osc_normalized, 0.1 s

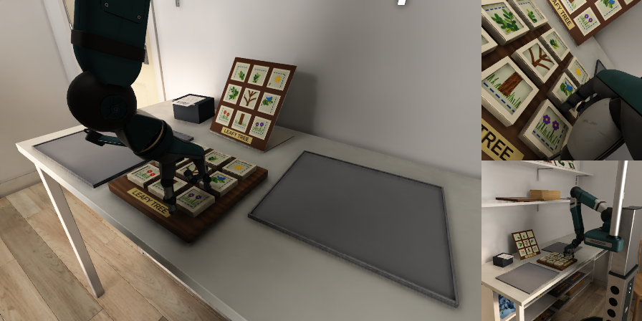R 408 -26 49, 1 -14 -99, 100 9 0, 52, tips 15 -1 124, 14 90 126, 7 43 69. Camera 172 -353 351, 66 57 -50, 66 -75 2

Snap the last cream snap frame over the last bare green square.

[0.050, -0.039, 0.175, 0.013, 0.000, -0.028, -0.19, 0.000, 0.000, 0.000, 0.002, 0.008, -0.004, 0.000, -0.003, 0.011]
